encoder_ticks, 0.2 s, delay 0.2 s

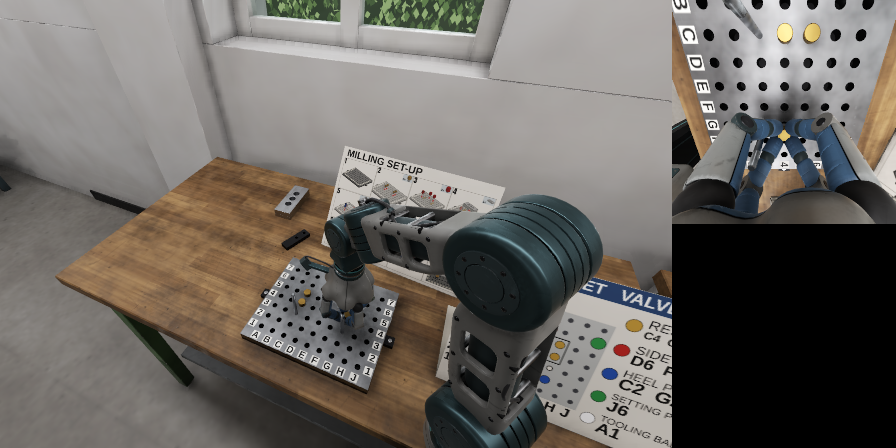R joints -25 -34 6 125 0 49 102, 369 327 921, 0 0 -100, 72 -69 0, 12, tips 0 -15 157, 16 0 157, 0 16 157, -16 0 157. Torso joints 575. Base. Head 24 43. Camera 16 197 1552, 67 30 -68, 41 -91 0
1767,1666,2116,3470,2047,2607,3212,12,0,-15,157,16,0,157,0,16,157,-16,0,157,575,0,0,2048,2322,2537

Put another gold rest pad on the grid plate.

1767,1667,2123,3471,2047,2598,3210,0,0,-4,151,-1,0,148,0,-1,148,1,0,147,575,0,0,2048,2321,2537
